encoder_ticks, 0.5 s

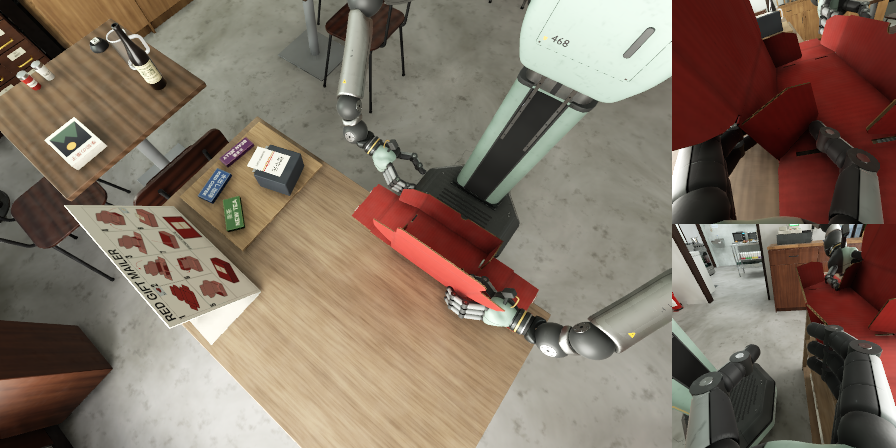R joints 29 65 -69 95 -33 47 109, 376 -175 44, -4 96 -27, 100 4 1, 55, tips 0 -38 145, 23 34 147, 0 35 147, -23 35 147. L joints 51 37 -77 58 -43 49 92, 570 104 26, 1 -94 -33, -95 9 -29, 59, tips 0 39 145, 23 -38 146, 0 -38 146, -23 -38 146. Torso joints 768. Base. Camera 865 -19 894, -24 -28 -93, -64 77 -6
2378,2792,1258,3128,1677,2587,3288,55,0,-38,145,23,34,147,0,35,147,-23,35,147,2627,2469,1177,2707,1555,2611,3091,59,0,39,145,23,-38,146,0,-38,146,-23,-38,146,768,0,0,2048

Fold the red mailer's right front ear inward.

2443,2710,1249,3107,1665,2533,3345,55,0,-37,145,23,36,146,0,36,147,-23,35,147,2616,2468,1177,2707,1571,2596,3077,66,0,45,146,23,-36,147,0,-38,146,-23,-38,146,767,0,0,2048
